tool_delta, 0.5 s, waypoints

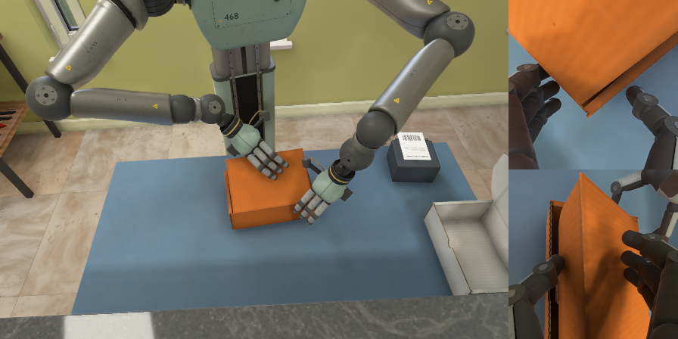R 17 734 629, 69 68 -24, 14 -46 -88, 60, tips 0 -40 145, 23 38 147, 0 38 147, -23 42 147. L 118 807 532, -35 94 3, 63 21 75, 72, tips 0 45 145, 23 -45 147, 0 -44 147, -23 -44 147. Base. Camera 858, -4 77 64, 100 6 0

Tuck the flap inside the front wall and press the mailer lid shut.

R498495501498499499498t500502500i500500500m500501500r500493499 L501501501499501501501t500500500i500505500m500500499r500500500 B500500500
